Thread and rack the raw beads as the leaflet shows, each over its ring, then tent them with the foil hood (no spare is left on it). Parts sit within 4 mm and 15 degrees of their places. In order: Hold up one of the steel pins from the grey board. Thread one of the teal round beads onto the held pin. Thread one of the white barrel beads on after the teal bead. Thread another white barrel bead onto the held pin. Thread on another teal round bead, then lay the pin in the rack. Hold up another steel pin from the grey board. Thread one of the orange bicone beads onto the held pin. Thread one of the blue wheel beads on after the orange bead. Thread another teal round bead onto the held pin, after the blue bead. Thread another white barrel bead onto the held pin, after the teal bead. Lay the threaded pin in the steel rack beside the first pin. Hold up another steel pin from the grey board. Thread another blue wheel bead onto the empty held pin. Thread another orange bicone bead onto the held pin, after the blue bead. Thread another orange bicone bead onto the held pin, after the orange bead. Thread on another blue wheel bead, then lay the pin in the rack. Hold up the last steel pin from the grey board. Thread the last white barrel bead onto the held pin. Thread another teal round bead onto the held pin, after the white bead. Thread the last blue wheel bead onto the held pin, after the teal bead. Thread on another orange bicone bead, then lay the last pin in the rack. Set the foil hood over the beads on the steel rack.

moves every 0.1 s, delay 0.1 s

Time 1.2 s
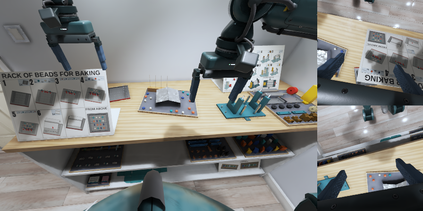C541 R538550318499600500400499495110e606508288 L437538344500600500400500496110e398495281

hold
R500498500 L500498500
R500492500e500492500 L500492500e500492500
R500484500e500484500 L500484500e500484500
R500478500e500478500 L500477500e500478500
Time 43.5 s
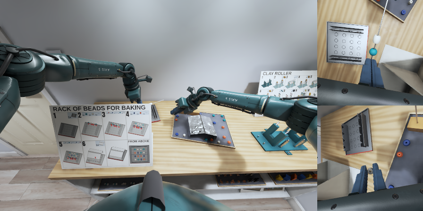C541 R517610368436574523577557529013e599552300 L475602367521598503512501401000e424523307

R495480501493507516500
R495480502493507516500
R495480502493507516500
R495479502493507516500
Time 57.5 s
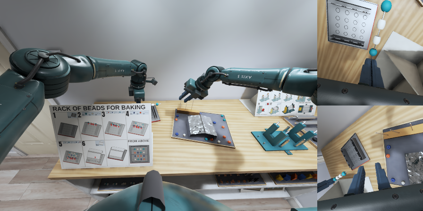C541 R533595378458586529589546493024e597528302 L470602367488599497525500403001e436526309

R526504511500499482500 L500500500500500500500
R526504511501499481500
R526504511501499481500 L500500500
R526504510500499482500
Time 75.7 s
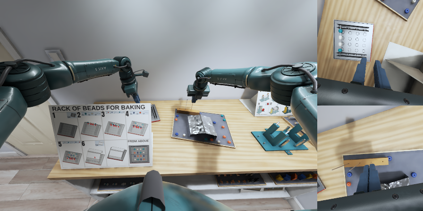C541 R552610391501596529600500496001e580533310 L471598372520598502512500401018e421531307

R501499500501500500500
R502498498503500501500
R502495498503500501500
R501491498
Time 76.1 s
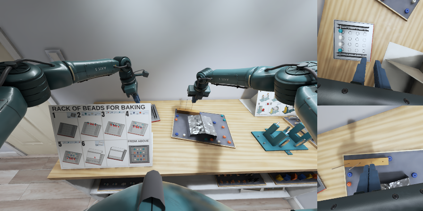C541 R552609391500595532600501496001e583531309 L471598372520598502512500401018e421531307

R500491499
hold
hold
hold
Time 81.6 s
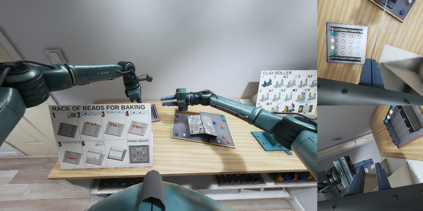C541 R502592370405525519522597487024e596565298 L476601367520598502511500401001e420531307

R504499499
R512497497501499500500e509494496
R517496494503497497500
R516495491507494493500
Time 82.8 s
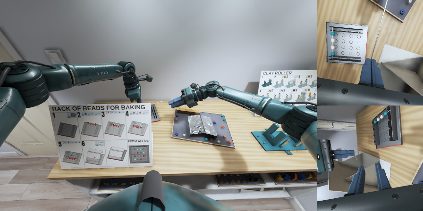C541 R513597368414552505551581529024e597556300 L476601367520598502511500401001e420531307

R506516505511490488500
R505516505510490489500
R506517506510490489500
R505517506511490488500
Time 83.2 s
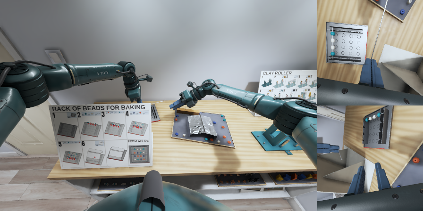C541 R516605370424565502557566549024e592555303 L476601367520598502511500401000e420531307

R506517506511490488500
R506517505511490489500
R506516505511490489500
R506516506511490489500
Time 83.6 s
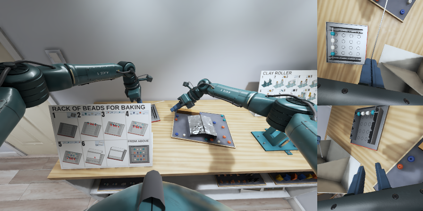C541 R518612372435576503558547567024e588554306 L476601367520598502511500401001e420531307

R505516506511491489500
R505517506511491488500
R506516506511490488500
R506517506511490489500
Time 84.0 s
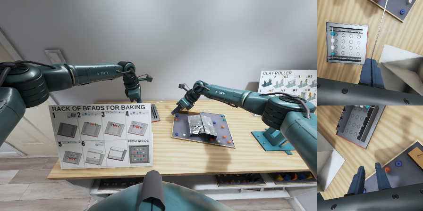C541 R520619375448585508554525581024e585553307 L476601367520598502511500401001e420531307

R506517505511490489500
R506517505510490489500
R505514505509492491500
R503512503507494493500
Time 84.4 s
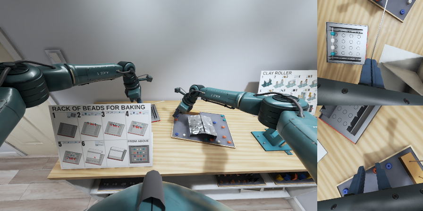C541 R523626377460590515544505590024e583553308 L476601367520598502511500401001e420531307

R502509501504497496500
hold
hold
hold
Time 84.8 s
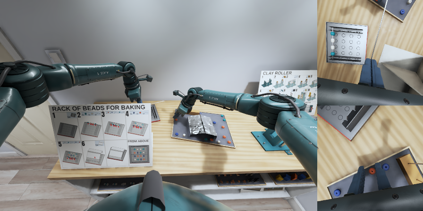C541 R523628378463591518542500591024e582554308 L476601367520598502511500401001e420531307

R502505499
R504509498
R504513498
R502514500
R500513500
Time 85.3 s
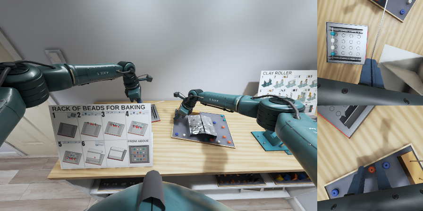C541 R524632377463591517542500591024e582556308 L475601367520598502511500401001e420531307

R499510500
R500505500500500499500
R500502500
hold
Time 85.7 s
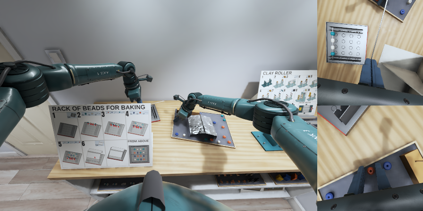C541 R524636377463591517542500591024e581558308 L475601367520598502511500401001e420531307

hold
hold
R500500500500500500490
hold
hold
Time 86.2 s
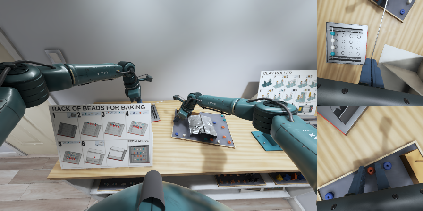C541 R524636377464591517542500591016e581558308 L476601367520598502511500401001e420531307

hold
R500498500
R500491500500500501497
R499483500499501502500
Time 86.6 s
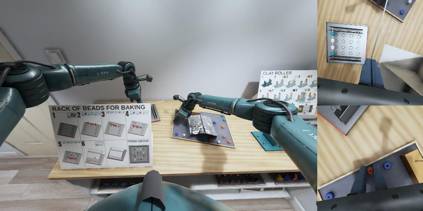C541 R524634377463591517542500591016e581557308 L476601367520598502511500401001e420531307

R496478499496504505500
R494478497492508509500
R492481496490510511500
R492484496490511511500
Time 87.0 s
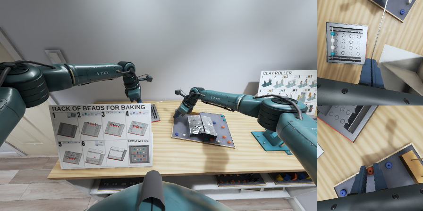C541 R522625376454588513550514586016e584555307 L476601367520598502511500401001e420531307

R492485496490511512500
R492485496490511512500
R493485497490511512500
R494484497490510512500
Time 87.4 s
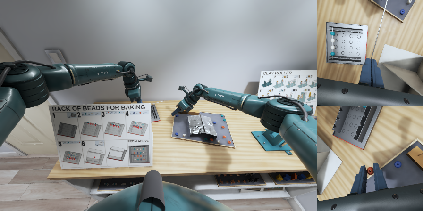C541 R519619374441581508559535573016e586556306 L476601367520598502511500401001e420531307

R496484497490510512500
R496484497490511512500
R495483498490511512500
R496483498490511512500e508500497
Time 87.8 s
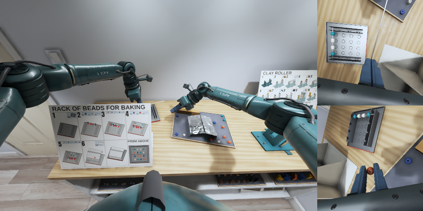C541 R517612373429570507561555557016e590557304 L475601367520598502511500401001e420531307

R496484497489510512500e508499496
R496483498490511512500
R495483498490511512500
R496483497490511512500
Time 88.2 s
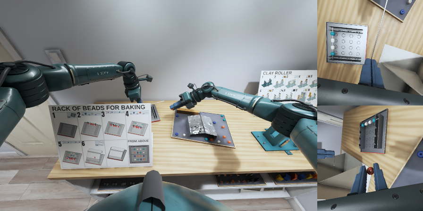C541 R515604372419558509557573538016e594557302 L476601367520598502511500401001e420531307

R496483497490511512500
R496484497490510512500
R496484498490510512500
R496484498490511512500
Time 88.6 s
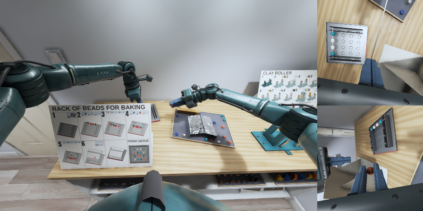C541 R514597371412545514547586517016e598558299 L476601367520598502511500401001e420531307

R495483497490511512500
R495484497490511512500
R494487498491510512500
R492492498491510511500
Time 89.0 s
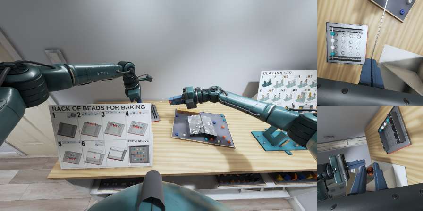C541 R512591370408532523532595498016e602560295 L476601367520598502511500401001e420531307

R492496498493508509500
R493499498495505506500
hold
R498500500499501501500
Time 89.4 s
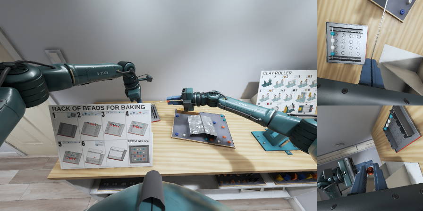C541 R509590370408526528523597488016e603562293 L475601367520598502511500401001e420531307

hold
hold
R500501502
R499502505501501500500
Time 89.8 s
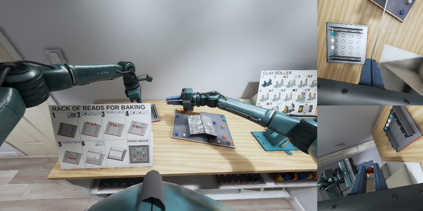C541 R509590370408525529523597487016e603563293 L476601367520598502511500401001e420531307

R498502507
R497502506500501500500
R497501504500501500500
R497501502
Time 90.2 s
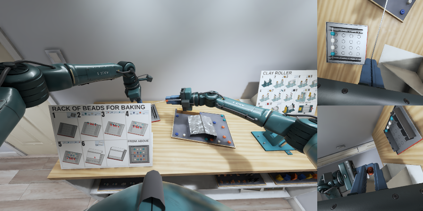C541 R508591372408525530522597487016e601563295 L476601367520598502511500401001e420531307

R495501500
R493502499
R490502499
R488502499
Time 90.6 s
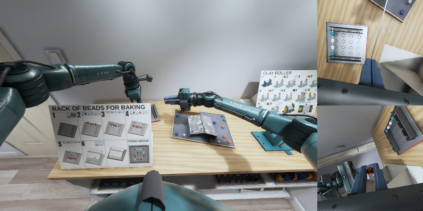C541 R505591372408525530522597487016e599564295 L475601367520598502511500401001e420531307

R483503498
R477505497
R472506497
R470507497
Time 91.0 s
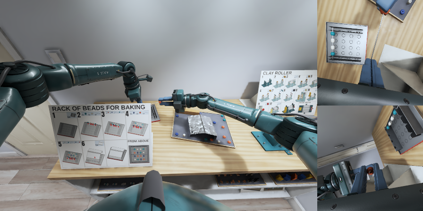C541 R496593371408525530522597487016e595565298 L476601367520598502511500401001e420531307

R469506497
R470506497
R475505498
R481504498
